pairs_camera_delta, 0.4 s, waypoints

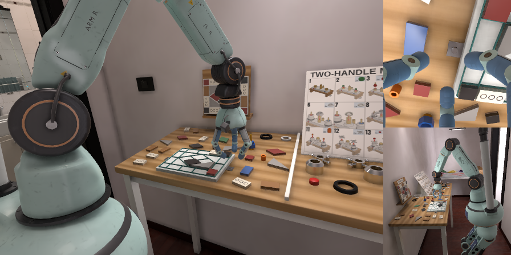R 130 79 664, 12 94 31, -65 -16 75, 44, tips 0 -30 147, 26 15 146, -26 15 146. Base. Camera 348, -11 -95 -30

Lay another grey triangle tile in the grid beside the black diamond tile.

position x=+76 y=-7 z=-6 rotation rx=+3.0 ry=+24.2 rz=+7.6 grip=-1 thumb thumb_x=+0 thumb_y=+0 thumb_z=+0 index index_x=+0 index_y=+0 index_z=+0 middle middle_x=+0 middle_y=+0 middle_z=+0
